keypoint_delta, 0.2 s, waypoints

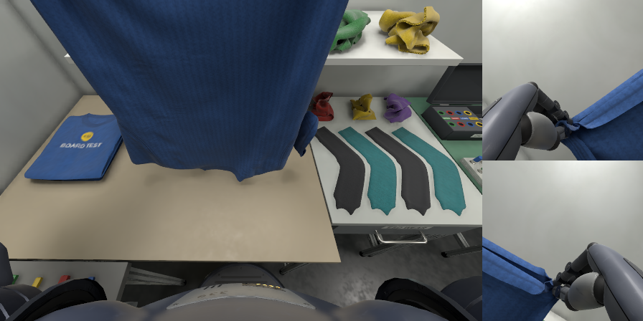R 147 -99 349, -2 71 71, -3 -71 71, 0, tips 15 39 124, 21 50 125, 3 45 125, -13 47 121, -28 49 110. L -293 -78 359, 4 72 69, -5 69 -72, 0, tips 15 -41 124, 21 -51 126, 2 -48 126, -12 -47 122, -28 -88 109. Base. Head 0 54. Camera 597, 0 81 58, 100 0 0

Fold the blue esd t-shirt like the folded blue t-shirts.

R498492497500498503500498503t505535482i497480491m503491495l500500500 L495476493498496505498495505t505467482i498520491m503510494r500500500l501500500 B500500500
